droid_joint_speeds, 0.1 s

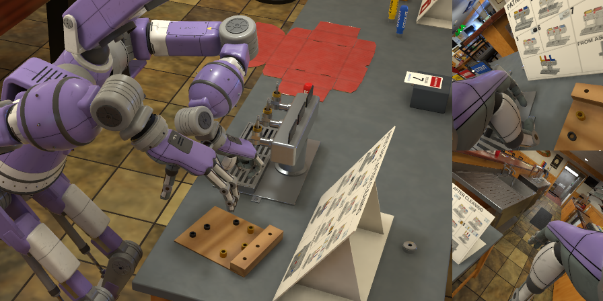R joints 17 115 36 74 118 -70 -6, 523 -453 426, 12 7 -99, 98 13 13, 96, tips 15 -12 123, 21 106 124, 4 106 125, -13 107 122. L joints 130 15 -108 116 62 -105 137, 473 32 107, 8 6 -99, -80 -59 -10, 14, tips 17 -26 106, 18 -67 108, 6 -44 74, -10 -40 66. Torso joints 358. Base. Camera 846 -1417 1212, -23 79 -56, 95 30 4

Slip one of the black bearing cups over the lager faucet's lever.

[0.02, 0.00, 0.00, 0.01, 0.00, -0.01, 0.01, 0.00, 0.000, 0.000, 0.000, 0.000, 0.000, 0.000, 0.000, 0.000, 0.000, 0.000, 0.000, 0.000, -0.26, -0.54, -0.09, -0.64, 0.20, -0.18, 0.59, 0.85, 0.000, 0.000, 0.000, 0.010, 0.014, -0.002, 0.000, 0.010, -0.012, 0.010, 0.000, -0.011, -0.003, 0.000, 0.000, 0.00]
